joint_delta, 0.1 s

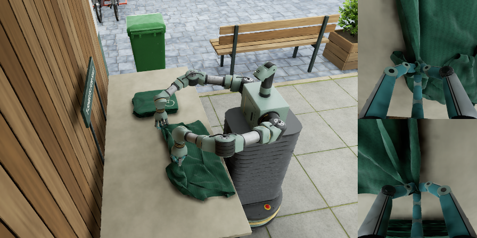R joints 98 25 -114 62 -101 86 -148, 641 -223 838, 5 0 -100, 92 -40 5, 3, tips 0 -10 143, 8 4 142, -8 4 142. L joints 106 26 -116 86 -101 84 -122, 574 153 878, 7 0 -100, -89 -46 -6, 3, tips 0 11 144, 8 -4 143, -8 -4 143. Torso joints 281. Base. Camera 700 1183 2117, -10 -75 -65, -99 17 -4

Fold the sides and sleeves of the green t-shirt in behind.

R504505501502498495490512t500520488i476487481m524487481 L521520498489501505467514t500480487i474514479m525514480 B500500500
